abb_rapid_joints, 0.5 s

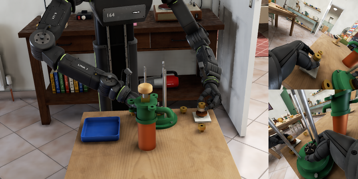R joints 54 36 -92 86 -13 -6 146, 543 -6 50, -3 85 -53, 100 3 0, 34, tips 12 7 105, 12 72 105, 5 37 62, -8 34 56, -18 33 50. L joints 11 29 -24 86 58 -16 47, 586 160 46, 37 -83 -41, -91 -41 0, 14, tips 13 -21 104, 13 -57 105, 5 -38 52, -9 -36 47, -18 -35 43. Torso joints 719. Base. Camera 1574 -374 649, -87 24 -43, 29 96 -4
T_ROB_R: MoveAbsJ [54.4,36.4,-91.9,86.5,-13.4,-6.3,146.4], vmax, fine, tool0;
T_ROB_R: g_MoveTo 34.1;
T_ROB_R: Set_thumb [12.5,7.5,104.8];
T_ROB_R: Set_index [12.3,71.6,105.2];
T_ROB_R: Set_middle [5.0,36.8,62.4];
T_ROB_R: Set_ring [-8.3,33.5,55.9];
T_ROB_R: Set_little [-17.8,33.1,50.2];
T_ROB_L: MoveAbsJ [11.3,29.3,-24.3,85.8,58.1,-15.8,46.6], vmax, fine, tool0;
T_ROB_L: g_MoveTo 14.2;
T_ROB_L: Set_thumb [13.1,-21.1,104.0];
T_ROB_L: Set_index [13.1,-57.4,105.2];
T_ROB_L: Set_middle [5.4,-38.4,52.4];
T_ROB_L: Set_ring [-8.8,-36.5,46.9];
T_ROB_L: Set_little [-18.2,-35.0,42.8];
Set_torso [719.3];
Set_base [0.0,0.0,0.0];

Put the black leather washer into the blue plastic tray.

T_ROB_R: MoveAbsJ [54.5,36.4,-91.9,86.3,-13.3,-6.1,146.4], vmax, fine, tool0;
T_ROB_R: g_MoveTo 7.9;
T_ROB_R: Set_thumb [12.5,22.9,104.9];
T_ROB_R: Set_index [12.3,52.3,105.3];
T_ROB_R: Set_middle [5.1,36.8,62.6];
T_ROB_R: Set_ring [-8.4,33.6,56.0];
T_ROB_R: Set_little [-17.6,33.1,50.6];
T_ROB_L: MoveAbsJ [12.1,30.1,-27.0,83.6,61.4,-13.0,44.5], vmax, fine, tool0;
T_ROB_L: g_MoveTo 0.0;
T_ROB_L: Set_thumb [13.9,-34.8,100.1];
T_ROB_L: Set_index [14.4,-43.3,101.1];
T_ROB_L: Set_middle [5.4,-38.4,52.3];
T_ROB_L: Set_ring [-8.9,-36.7,46.5];
T_ROB_L: Set_little [-17.8,-35.0,42.8];
